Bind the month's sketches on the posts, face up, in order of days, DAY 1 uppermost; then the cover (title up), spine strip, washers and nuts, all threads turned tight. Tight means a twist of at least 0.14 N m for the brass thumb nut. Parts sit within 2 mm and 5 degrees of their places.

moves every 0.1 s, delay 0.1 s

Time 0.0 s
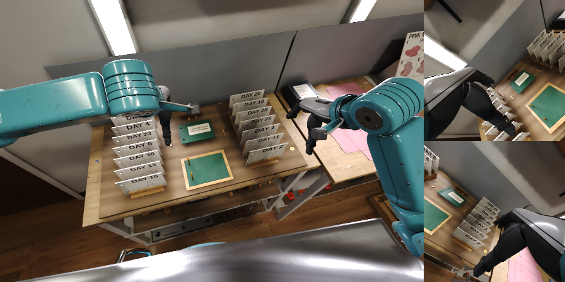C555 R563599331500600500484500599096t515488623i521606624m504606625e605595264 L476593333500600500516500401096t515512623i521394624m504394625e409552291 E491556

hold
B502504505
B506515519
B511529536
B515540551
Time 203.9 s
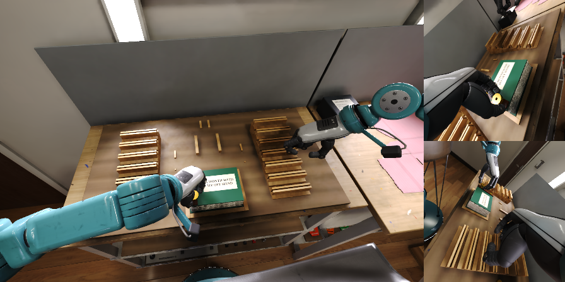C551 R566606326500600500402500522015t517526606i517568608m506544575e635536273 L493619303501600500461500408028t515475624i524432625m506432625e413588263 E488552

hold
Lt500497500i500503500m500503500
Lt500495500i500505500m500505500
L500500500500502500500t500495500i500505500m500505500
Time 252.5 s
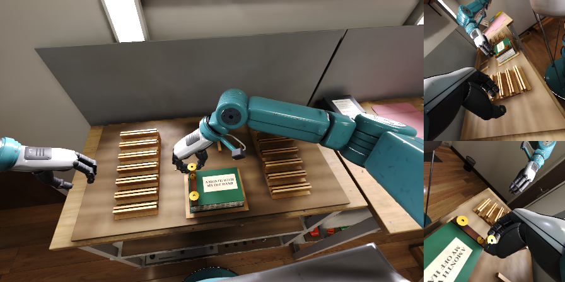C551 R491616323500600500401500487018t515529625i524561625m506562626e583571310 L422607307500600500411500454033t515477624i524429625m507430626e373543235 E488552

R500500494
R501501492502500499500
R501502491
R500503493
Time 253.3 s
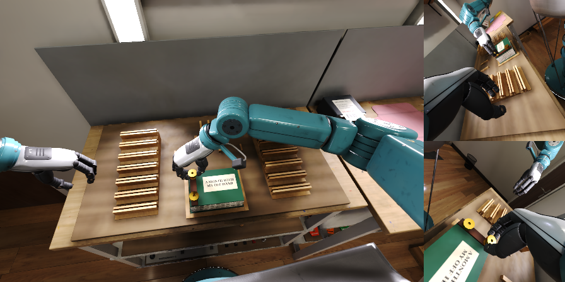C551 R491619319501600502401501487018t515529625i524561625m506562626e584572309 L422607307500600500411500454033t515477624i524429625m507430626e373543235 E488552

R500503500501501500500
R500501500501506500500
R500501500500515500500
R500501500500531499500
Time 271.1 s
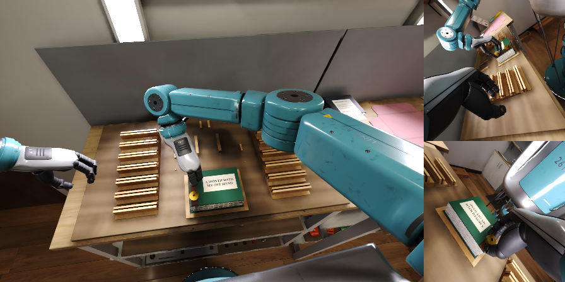C551 R491620320500600500539500408021t515528624i524563625m507564625e540559314 L422607307500600500411500454033t515477624i524429625m507430626e373543235 E488552

R500500500500523500500t502514497i499493498m499495498e519502505
R501500500500537500500m500494498
R501500499500549500500t501508498i499495498m500496499
R500500499500555501500e554511503
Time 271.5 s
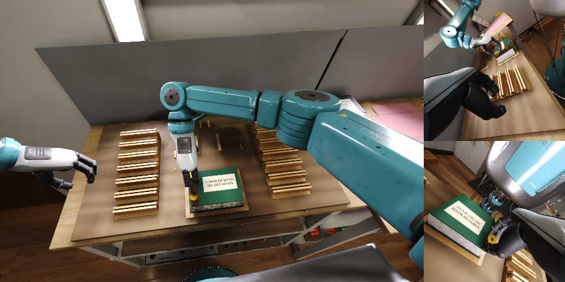C551 R491620319501600501497501400018t514530624i524562625m506564625e548560316 L422607307500600500411500454033t515477624i524429625m507430626e373543235 E488552

R500500500500556501500t502510498
R501500500499556501500t503512497i499495499m500495498
R501501500499556500500t503513497i499494499m500494498
R500501499500555500500i499493498
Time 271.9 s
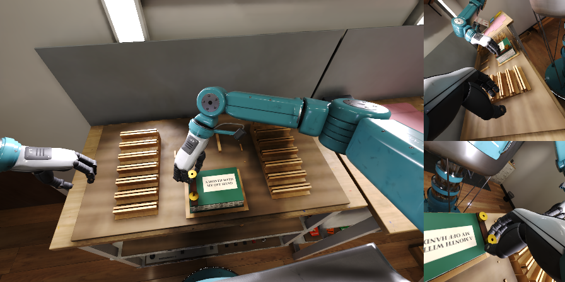C551 R491620319500600501424501435018t514530624i524562625m506564625e571565315 L422607307500600500411500454033t515477624i524429625m507430626e373543235 E488552

R500501498500553500500e533515484
R500501498499552501500i498493498e521535474
R500501499500553500500e509540472
R500501499500555500500
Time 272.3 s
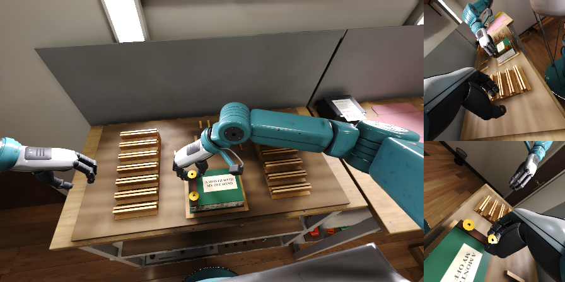C551 R491620319500600500400500508017t514530624i524561625m507564625e585573308 L422607307500600500411500454033t515477624i524429625m507430626e373543235 E488552

R499501500500557500500
R499501500500557500500
R500501500500556499500e461527484
R500501500500551499500e458519489
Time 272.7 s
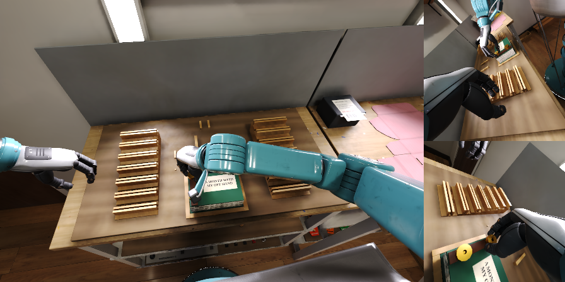C551 R491620319499600499438500579017t515531624i524562626m507564625e580587299 L422607307500600500411500454033t515477624i524429625m507430626e372543235 E488552

R500501500501544499500
R500500499501528499500
R500500499500511498500
hold
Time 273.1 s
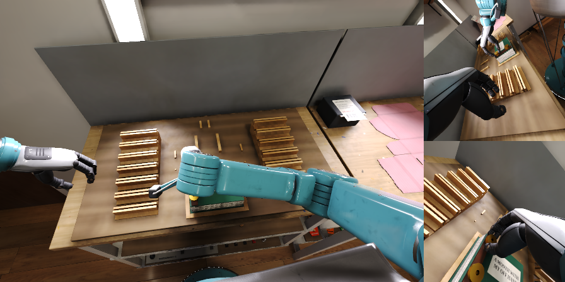C551 R491620319499600500486500599017t515530624i524562626m507564625e566593294 L422607307500600500411500454033t515477624i524429625m507430626e373543235 E488552

R500500499500500499500t502510497i499494498
Rt501506498i499496499m500496498
R500500499500499500500t501503499i500498499m500498499
R500500499500497500500t500499500i500501500m500501500
R500500499500493500500
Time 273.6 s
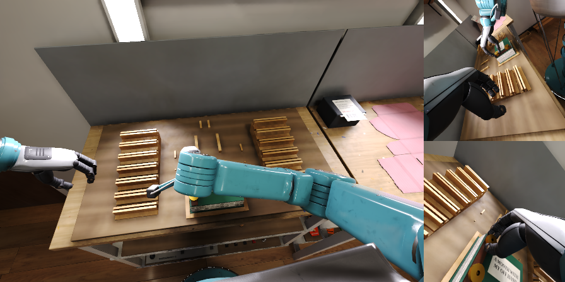C551 R491620319500600500486500599018t515530624i524562626m507564625e565593294 L422607307500600500411500454033t515477624i524429625m507430626e373543235 E488552

R500500500500488500500t500498500i500501500m500501500
R500501500500474500500t500498500i500502500m500502500e524489510
R500501500499459500500t500496500i500503500m500504500
R501500500499451500500
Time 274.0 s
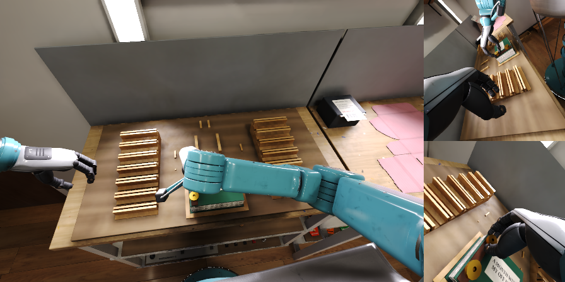C551 R491620319500600500465500594022t515528624i524564626m507566626e571591296 L422607307500600500411500454033t515477624i524429625m507430626e373543235 E488552

R501499500500448500500t500498500i500503500m500501500
R501499501500448500500m500499500
R501500501499448501500
R501500502499449501500
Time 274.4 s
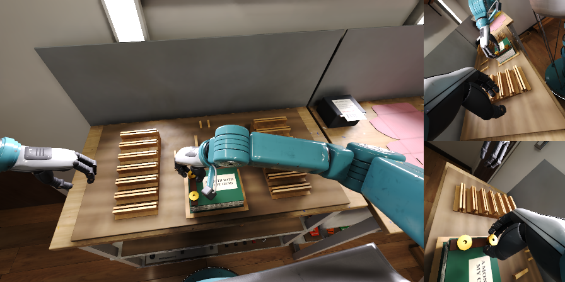C551 R491620319501600500411501545028t515525624i524568626m507569626e584580303 L422607307500600500411500454033t515477624i524429625m507430626e373543235 E488552

R500499502500450501500
R500499502500450501500i500499500
R499499501499449500500
R499499501499448500500
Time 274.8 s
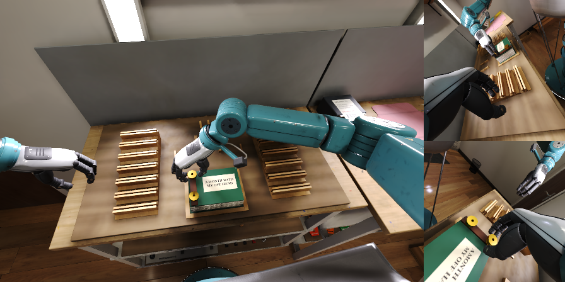C551 R492620319501600501404501472028t515525624i524568626m507568625e582571310 L422607307500600500411500454033t515477624i524429625m507430626e373543235 E488552

R499499500500448500500t500501500
R500500500500448500500
R500500500500448500500
R499499500500448500500
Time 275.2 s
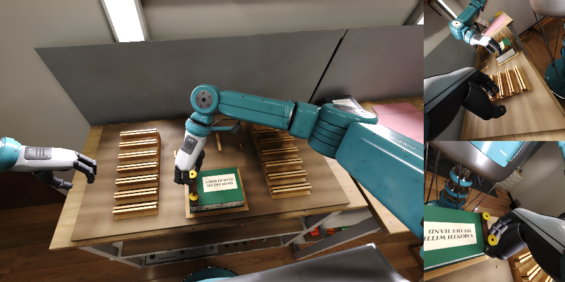C551 R491620319500600500451500413027t515526624i524567626m507568625e564567315 L422607307499600500411499454033t515477624i524429625m507430626e373543235 E488552

R499500500500448500500
R499500500501452500500e457484496
R499500500501459500500e467481497
R500500501501473499500
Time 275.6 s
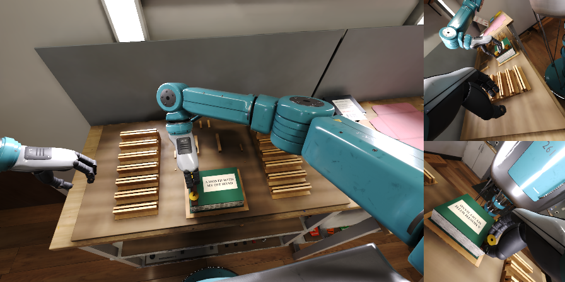C551 R491620319499600499524499403027t515526624i524567626m507568625e544562314 L422607307500600500411500454033t515477624i524429625m507430626e373543235 E488552

hold
R500500500500498500500
hold
Rt500501500i500497500m500498500
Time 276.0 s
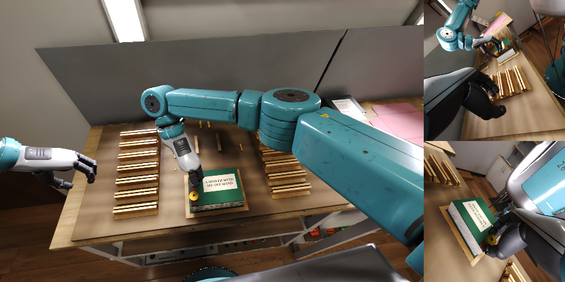C551 R491620319500600500546500411027t515526624i524567626m507568625e538558313 L422607307500600500411500454033t515477624i524429625m507430626e372543235 E488552

Rt500505500i500493500m500494500
R500501500500501500500
R501500500500502500500t500504500i500493499m500494500
R500500500501503500500t500499500i500498499m500494500
R500501501500504500500t501505499i499495499m500498499
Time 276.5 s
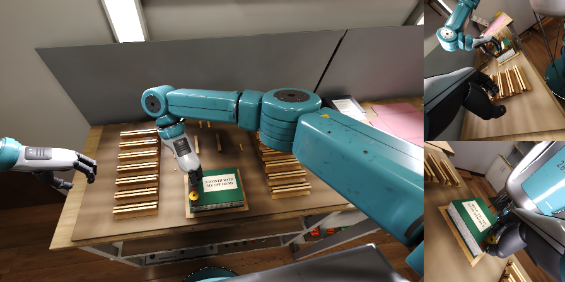C551 R491620319500600500545500411020t515528625i524563626m507563626e539559314 L422607307500600500411500454033t515477624i524429625m507430626e373543235 E488552

R500501501500505500500t501511497i498493498m499497498
R500500501500511500500t502515496i498491498m499495497
R500500501500518500500e513501504
R500500500500529500500i499491497m500494497
